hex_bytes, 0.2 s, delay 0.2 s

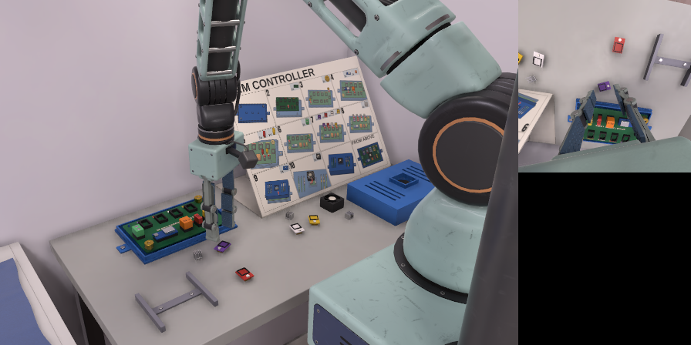R -81 536 846, -1 100 2, -49 1 -87, 43. Base. Camera 598, -1 45 89, 100 1 0

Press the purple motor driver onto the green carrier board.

803801814800800800B08800800800
